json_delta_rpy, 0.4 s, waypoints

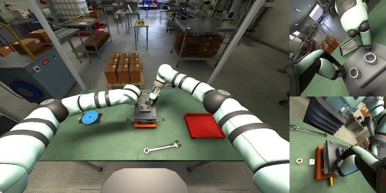R 507 -55 121, 0 1 -100, -75 66 1, 5, tips 13 27 104, 13 51 104, 6 38 53. L 507 51 122, -1 0 -100, -100 -2 1, 4, tips 16 -27 104, 13 -51 105, 6 -38 53. Base. Head 0 42. Camera 120 0 599, 69 0 -73, 0 -100 0

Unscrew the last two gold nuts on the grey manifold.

{"right": {"position": {"x": 0.2, "y": 0.5, "z": -0.8}, "rotation": {"roll": -0.7, "pitch": 0.3, "yaw": 23.0}, "grip": 0.00, "thumb": {"thumb_x": 1.3, "thumb_y": 14.6, "thumb_z": -4.5}, "index": {"index_x": 2.1, "index_y": -13.0, "index_z": -4.7}, "middle": {"middle_x": 0.0, "middle_y": 0.0, "middle_z": -0.1}}, "left": {"position": {"x": -1.3, "y": 0.1, "z": 0.2}, "rotation": {"roll": 0.2, "pitch": -0.6, "yaw": 22.7}, "grip": 0.00, "thumb": {"thumb_x": -0.4, "thumb_y": -13.0, "thumb_z": -4.0}, "index": {"index_x": 2.9, "index_y": 14.5, "index_z": -5.0}, "middle": {"middle_x": 0.0, "middle_y": 0.0, "middle_z": -1.0}}}
